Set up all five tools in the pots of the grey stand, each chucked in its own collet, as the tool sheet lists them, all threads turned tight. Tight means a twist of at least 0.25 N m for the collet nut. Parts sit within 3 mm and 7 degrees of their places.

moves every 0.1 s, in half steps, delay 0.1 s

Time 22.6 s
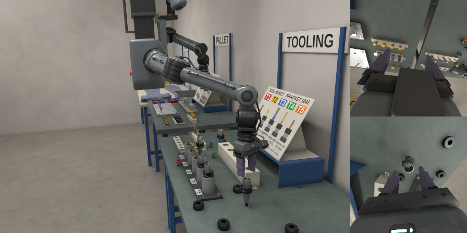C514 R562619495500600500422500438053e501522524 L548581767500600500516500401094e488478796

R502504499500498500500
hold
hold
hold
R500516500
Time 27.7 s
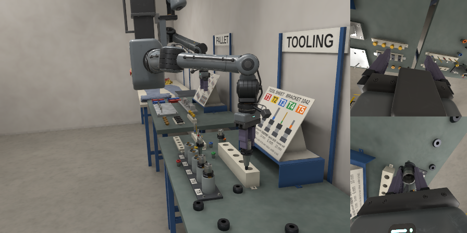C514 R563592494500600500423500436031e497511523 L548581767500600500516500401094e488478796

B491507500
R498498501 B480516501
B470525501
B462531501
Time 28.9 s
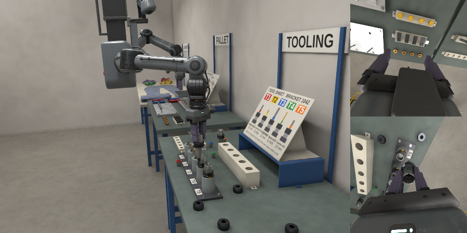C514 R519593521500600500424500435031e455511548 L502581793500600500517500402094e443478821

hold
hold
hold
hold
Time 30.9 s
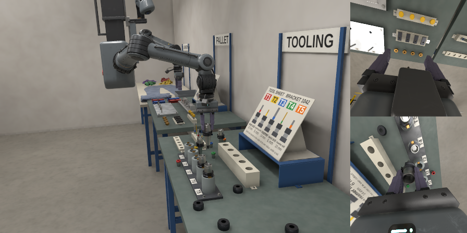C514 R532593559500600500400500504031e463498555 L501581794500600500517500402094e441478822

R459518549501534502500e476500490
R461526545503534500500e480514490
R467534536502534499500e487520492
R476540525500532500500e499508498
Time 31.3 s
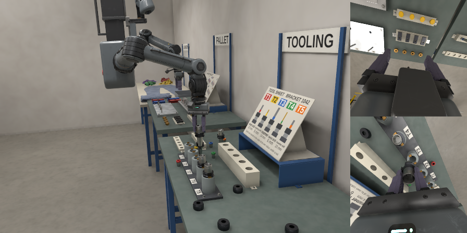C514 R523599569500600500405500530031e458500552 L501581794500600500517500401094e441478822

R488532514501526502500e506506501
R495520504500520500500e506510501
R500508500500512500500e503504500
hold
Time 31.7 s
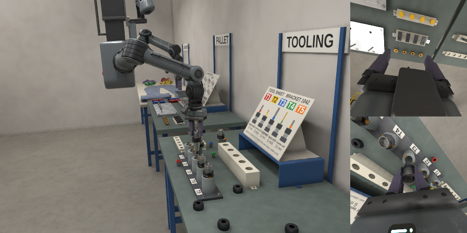C514 R520606572500600500412500547031e458502552 L501581794500600500517500402094e441478822

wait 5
R502496499
hold
hold
R502518499
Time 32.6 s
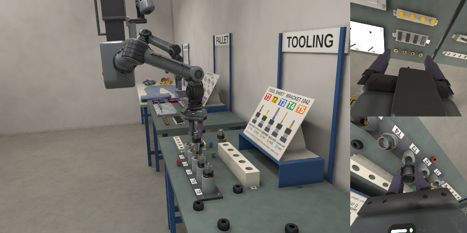C514 R520606572500600500412500547031e458502552 L501581794500600500517500401094e441478822

R502542499
R500556500
R502556499
R502552499
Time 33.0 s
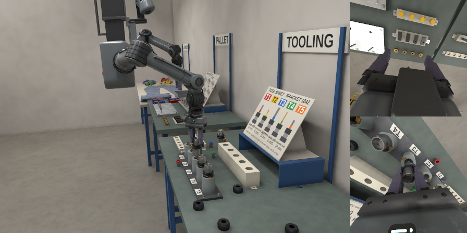C514 R520616572499600500412499547031e462504553 L501581794500600500517500402094e441478822

R502544499
R502530499
R502518499
R503510500
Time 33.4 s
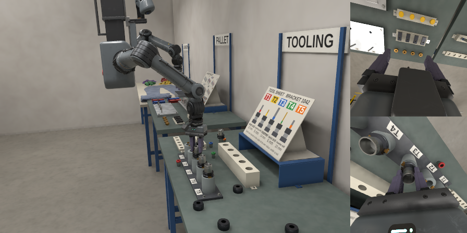C514 R521626572500600500412500547031e468505555 L501581794500600500517500401094e441478822

R500508500
R500504500
hold
hold
R502502499500500500515
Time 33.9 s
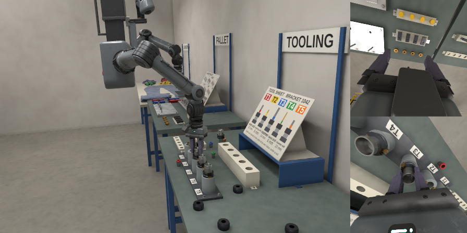C514 R520627572500600500412500547031e469506556 L501581793500600500517500402094e441478822

hold
hold
hold
hold
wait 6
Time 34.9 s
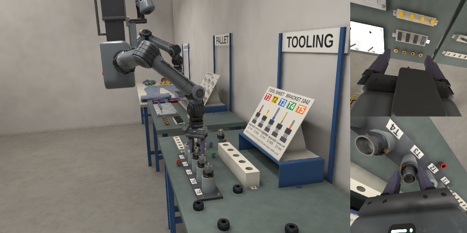C514 R521627572500600500412500547046e469506556 L501581794500600500517500402094e441478822

hold
hold
hold
R498500501
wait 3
R499478498499502498500
R500458500499506498500
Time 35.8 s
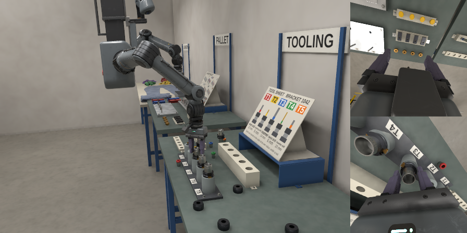C514 R520627572500600500412500547046e469506556 L501581794500600500517500401094e441478822

R499454506500508500500
R501460514501510502506
R505470541501510502500
R511478569500510500500
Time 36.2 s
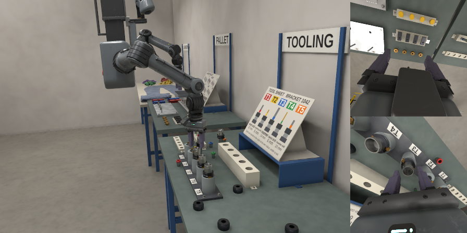C514 R521617574500600500415500553046e465504554 L501581793500600500517500401094e441478822

R513486589500510500500
R514494601500510500500
R515500605500510500500
R515502605500510500500
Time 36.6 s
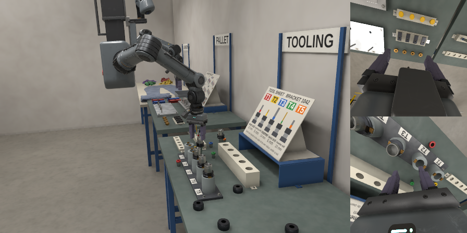C514 R523615591500600500419501559052e474499560 L501581793500600500517500402094e441478822

R514506601501508502500e573478566
R514510597503508500500e570480573
R511514583502510499500
R507518564500510500500
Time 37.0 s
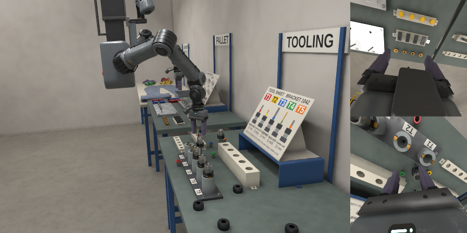C514 R526616614500600500423500564052e491494575 L502581794500600500517500402094e441478822

R504518536500508500500
R503516515
R502510503502502499500
R501502502
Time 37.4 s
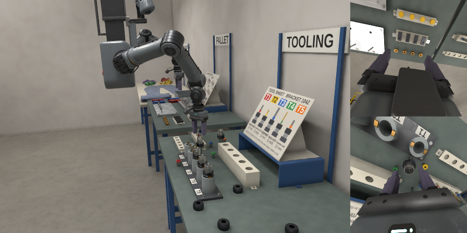C514 R528620623500600499427501569052e498496582 L501581794500600500517500401094e441478822

hold
hold
hold
R501516502
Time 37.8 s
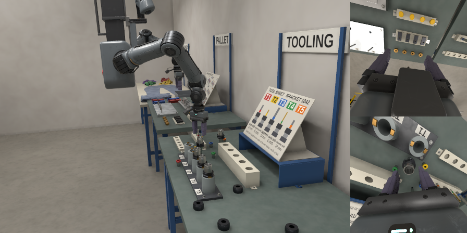C514 R528620624500600500428500569052e498496582 L501581794500600500517500401094e441478822

R501534504e518512521
R498542504e527502540
R501540502500500500500e531492552
R502530499e525490548
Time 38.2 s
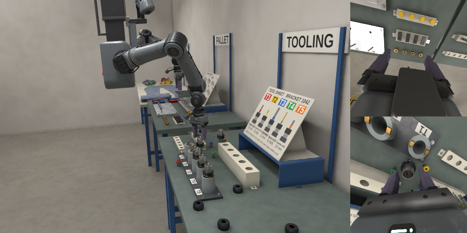C514 R528627624500600500428500569052e501497587 L501581794500600500517500402094e441478822

R500518500e517490537
R499508498e507496517
Re502496506
hold
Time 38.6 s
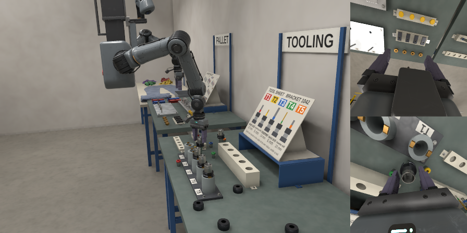C514 R528631624500600500428500569052e505496595 L501581794500600500517500401094e441478822

R500500500500500500460
R500500500500500500460
R500500500500500500460
R500500500500500500460
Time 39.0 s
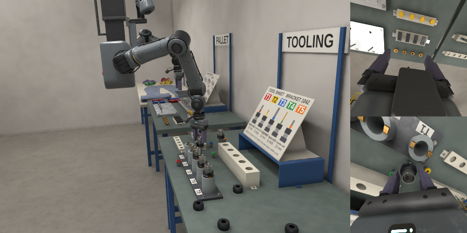C514 R528631624500600500428500569043e505495595 L501581794500600500517500401094e441478822

R500500500500500500465
hold
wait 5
R500482500500490500500e492490489
R500458500500478500500e480480473
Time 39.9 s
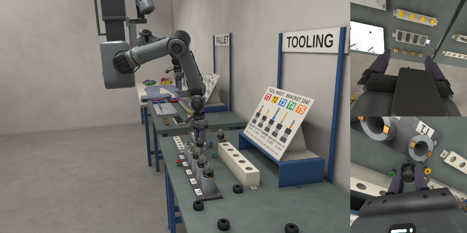C514 R528631624500600500427500568031e505495594 L501581794500600500517500402094e441478822

R503434500500470500500e469470461
R502416499500468500500e464458467
R498410501500466500500e462448475
R494416499500466500500e461454474
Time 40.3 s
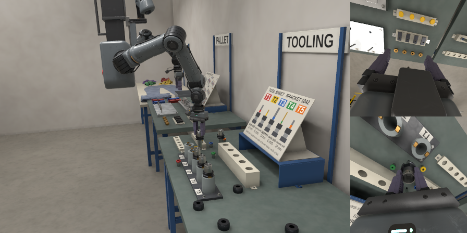C514 R528616624500600500413500550031e497486587 L501581794500600500517500401094e441478822

R482430496500464500500e459470468
R471446494500464500500
R455468493500466500500
R447486492500466500500
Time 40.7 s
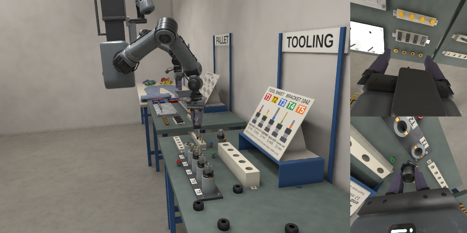C514 R524603623500600500404500528031e490481582 L501581794500600500517500402094e441478822

R449506491501466502500
R462516493500466500500
R479518495498474501500
R492514499498482501500
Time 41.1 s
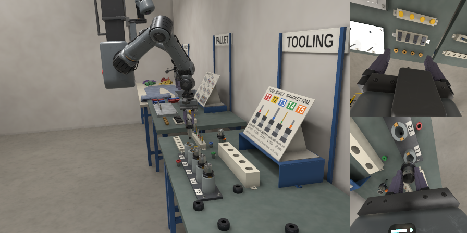C514 R512604622500600500400500499031e487480578 L501581794500600500517500402094e441478822

R500506500500490500500
hold
hold
hold
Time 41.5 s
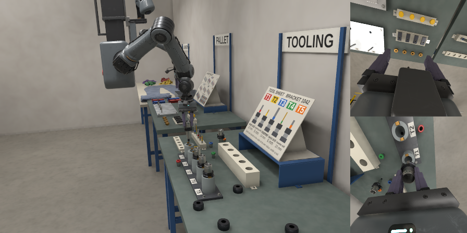C514 R512606621500600500400500493031e487481578 L501581794500600500517500401094e441478822

hold
R502518499500504500500
R502542499500506500500
R501554502
R501556502
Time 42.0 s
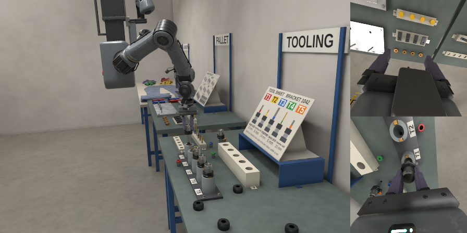C514 R512614621500600500400500496031e492486580 L501581794500600500517500402094e441478822

R500552500
R499544498
R502530499
R503518500
